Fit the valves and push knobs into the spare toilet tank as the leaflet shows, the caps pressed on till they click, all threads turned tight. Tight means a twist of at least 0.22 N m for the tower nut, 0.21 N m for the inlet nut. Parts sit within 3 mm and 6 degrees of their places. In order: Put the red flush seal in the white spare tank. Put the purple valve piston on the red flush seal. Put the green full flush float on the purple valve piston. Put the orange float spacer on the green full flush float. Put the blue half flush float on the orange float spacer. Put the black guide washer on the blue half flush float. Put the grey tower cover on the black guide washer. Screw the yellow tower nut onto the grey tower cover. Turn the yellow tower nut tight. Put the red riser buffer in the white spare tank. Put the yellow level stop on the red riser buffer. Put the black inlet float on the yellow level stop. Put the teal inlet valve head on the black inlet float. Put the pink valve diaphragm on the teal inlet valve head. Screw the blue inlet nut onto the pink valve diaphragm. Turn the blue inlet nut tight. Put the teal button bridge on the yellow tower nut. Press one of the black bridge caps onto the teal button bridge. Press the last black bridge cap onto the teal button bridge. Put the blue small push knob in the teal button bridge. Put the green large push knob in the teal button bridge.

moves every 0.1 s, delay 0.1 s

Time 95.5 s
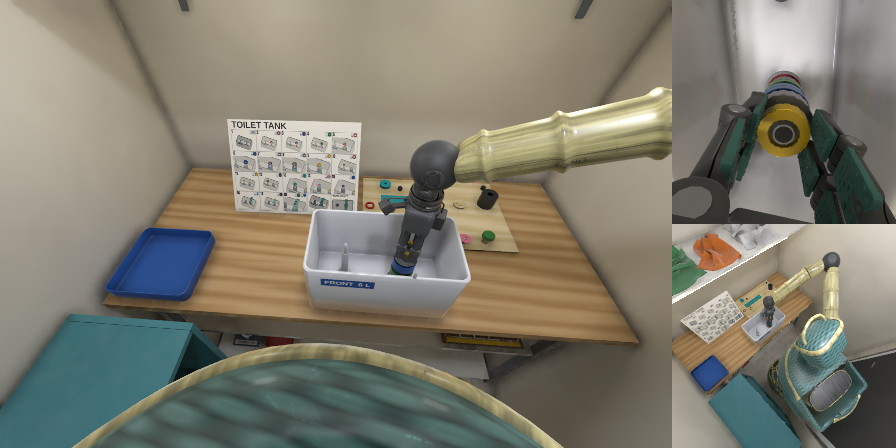C549 R545633349500600500547500588041e643521305

R500501499501517500500
R500501499500517499500
R500501499500520499500
R500501499500532499500
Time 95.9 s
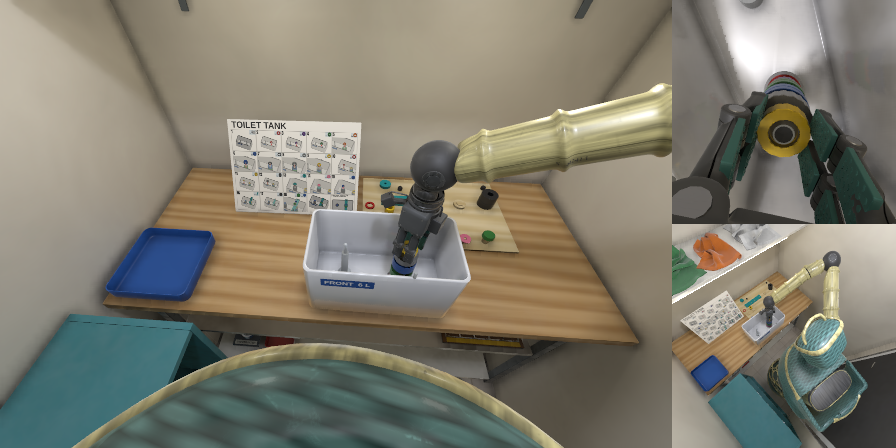C549 R545633349499600500569500572041e641519305

R500501499500544499500
R500501499500550499500
R500501499500552499500
R500501499500552499500e488485500
